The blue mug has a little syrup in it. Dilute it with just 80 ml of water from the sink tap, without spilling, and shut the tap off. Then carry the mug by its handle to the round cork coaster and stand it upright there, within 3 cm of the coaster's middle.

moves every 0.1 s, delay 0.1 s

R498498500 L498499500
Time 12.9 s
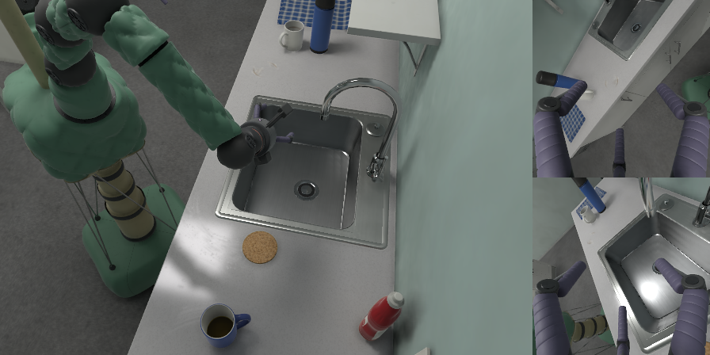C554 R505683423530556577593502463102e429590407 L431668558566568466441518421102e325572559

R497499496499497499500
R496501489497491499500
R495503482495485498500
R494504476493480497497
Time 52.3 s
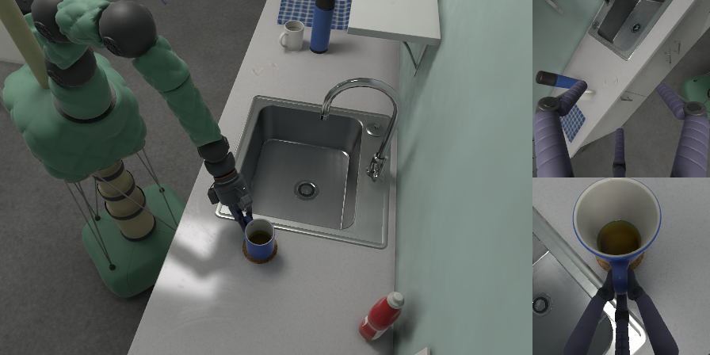C554 R489737381533582453453471416016e436605412 L431668558565568466441518421102e325572559

hold
hold
hold
hold
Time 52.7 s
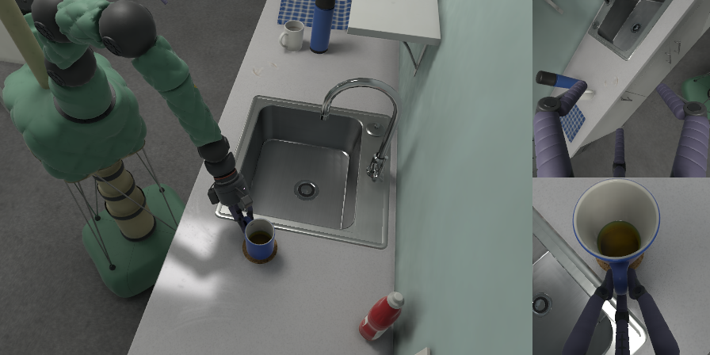C554 R489736381533582453453471416026e436605412 L431668558566568466441518421102e325572559

hold
hold
hold
hold
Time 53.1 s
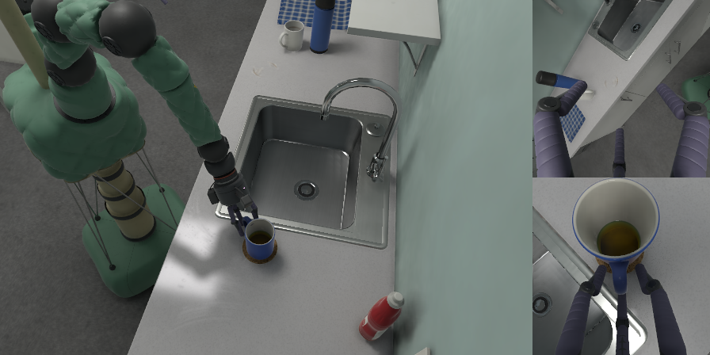C554 R489737381533582453453471416049e436605412 L431668558565568466441518421102e325572559

hold
hold
hold
R499499500
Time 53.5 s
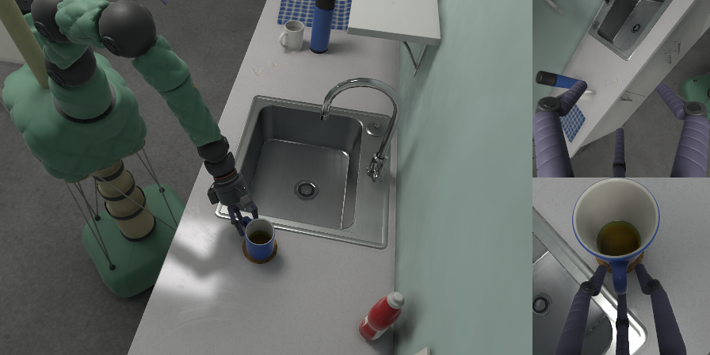C554 R489737381533582453453471416049e436605412 L431668558565568466441518421102e325572559

R498494502
R495485505
R493471508500500499504
R490457512
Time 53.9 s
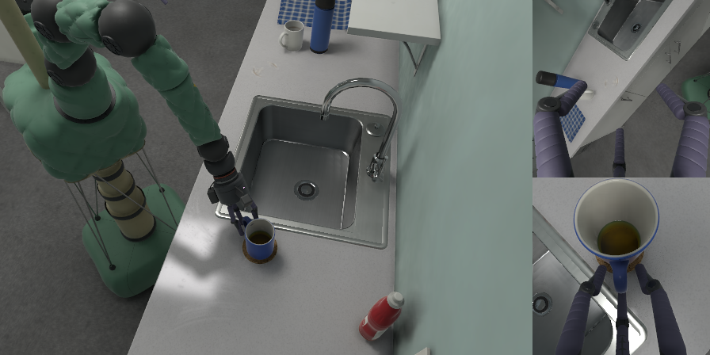C554 R488735382533582453454471416049e436604413 L431668558565568466441518421102e325572559

R488447515500500500517
R486440517
R486439517500500500526
R486440517
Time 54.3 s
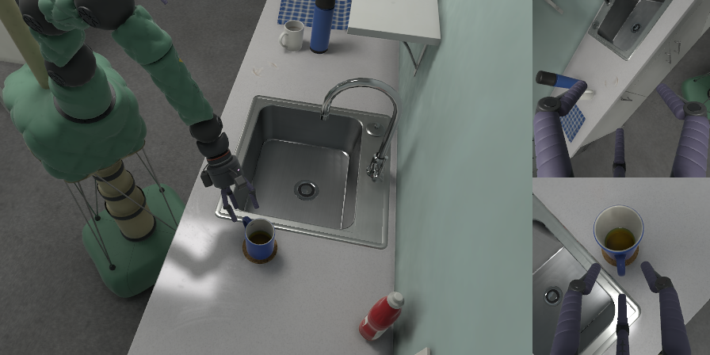C554 R485720386534582453453471416066e427591417 L431668558565568466441518421102e325572559

R487448516500500500529
R489459514
R492473510
R495485505
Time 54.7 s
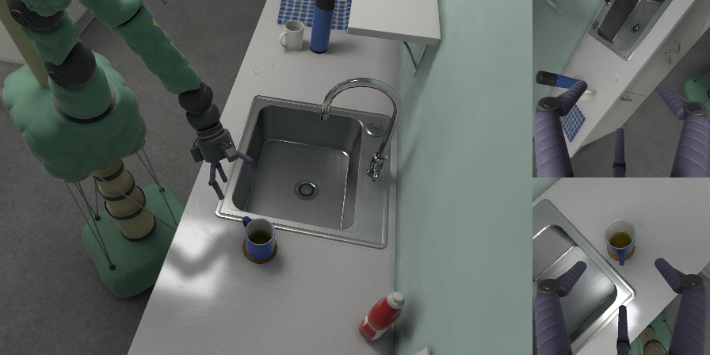C554 R481702392534581453453471416102e415578422 L431668558565568466441518421102e325572559

hold
hold
hold
hold
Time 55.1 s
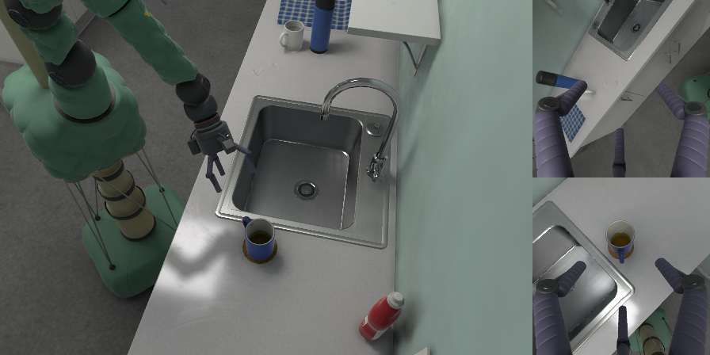C554 R480699393534582453453471416102e412576423 L431668558565568466441518421102e325572559

hold
hold
hold
hold
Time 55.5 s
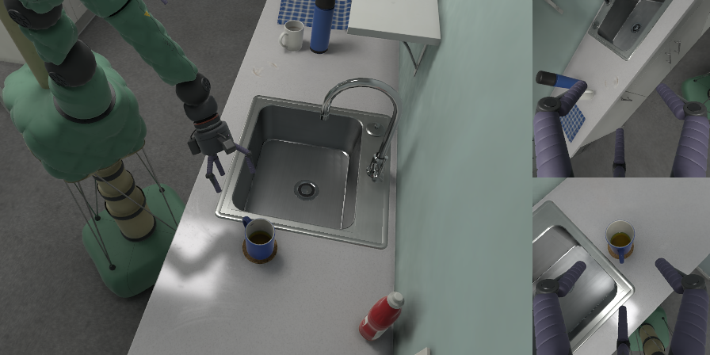C554 R480699393534582453453471416102e412576423 L431668558565568466441518421102e325572559

hold
hold
hold
hold
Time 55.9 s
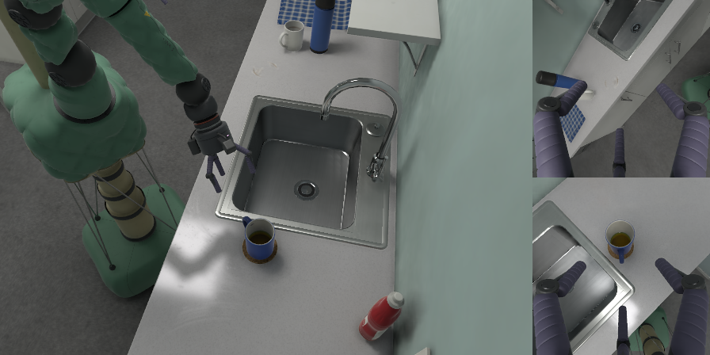C554 R480699393534582453453471416102e412576423 L431668558565568466441518421102e325572559

hold
hold
hold
hold
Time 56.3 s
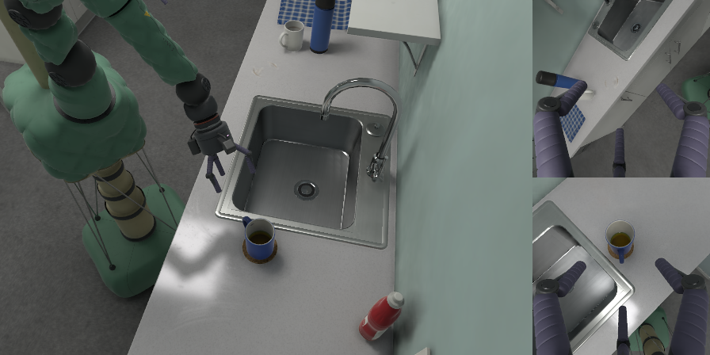C554 R480699393534582453453471416102e412576423 L431668558565568466441518421102e325572559

hold
hold
hold
hold
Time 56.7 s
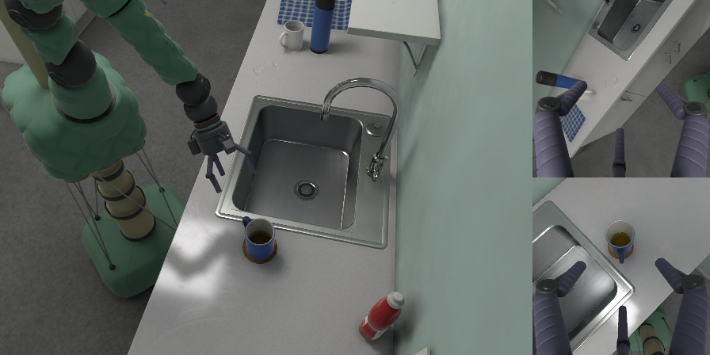C554 R480699393534582453453471416102e412576423 L431668558565568466441518421102e325572559

hold
hold
hold
hold
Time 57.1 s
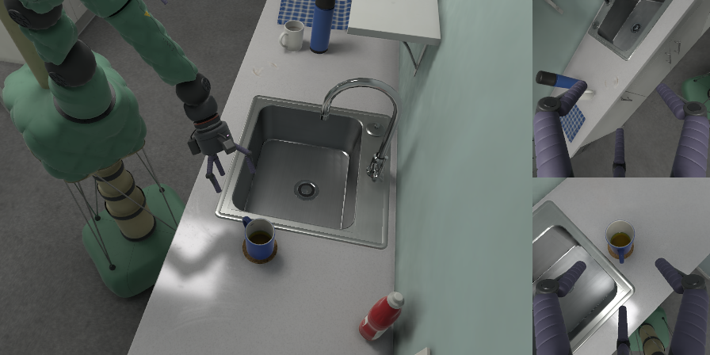C554 R480699393534582453453471416102e412576423 L431668558565568466441518421102e325572559

hold
hold
hold
hold
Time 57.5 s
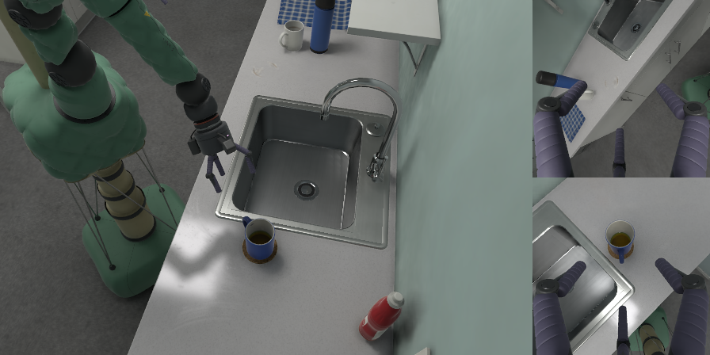C554 R480699393534582453453471416102e412576423 L431668558565568466441518421102e325572559

hold
hold
hold
hold
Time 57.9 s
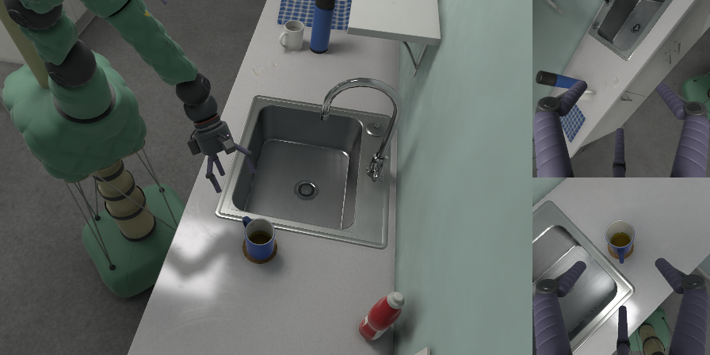C554 R480699393534582453453471416102e412576423 L431668558565568466441518421102e325572559

done
